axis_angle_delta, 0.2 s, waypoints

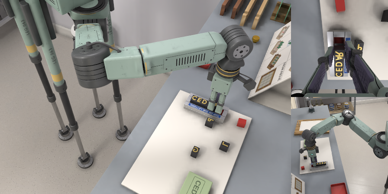R 714 128 65, 0 0 -100, 34 -94 0, 23. Base. Camera 996 -419 786, -48 42 -77, 66 75 0

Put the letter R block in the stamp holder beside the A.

position: 0.0 0.0 -0.6; gripper: 1.9
